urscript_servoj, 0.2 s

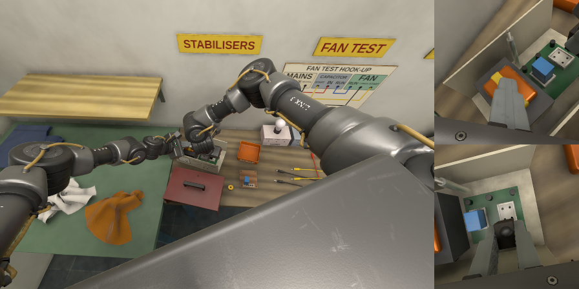R joints 78 7 -122 88 -67 -28 36, 504 -147 93, 26 -22 -94, -65 -76 0, 19. L joints 69 7 -125 64 2 4 -129, 590 -68 102, 26 -73 -64, -92 1 -39, 0. Torso joints 909. Base. Head -22 56. Camera 112 -22 793, 52 -20 -83, -37 -93 0
servoj([1.3533, 0.1180, -2.1373, 1.5387, -1.1763, -0.4873, 0.6255]) # right
rq_move(210) # right
servoj([1.1979, 0.1158, -2.1742, 1.1093, 0.0263, 0.0694, -2.2452]) # left
rq_move(255) # left
set_torso([0.909])
set_base([0.000, 0.000, 0.0000])
set_head([-0.3755, 0.9861])

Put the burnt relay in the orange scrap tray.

servoj([1.3570, 0.1155, -2.1312, 1.5425, -1.1861, -0.4797, 0.6316]) # right
rq_move(254) # right
servoj([1.1829, 0.0938, -2.1758, 1.0689, 0.0174, 0.0840, -2.2412]) # left
set_torso([0.908])
set_base([0.000, 0.000, -0.0003])
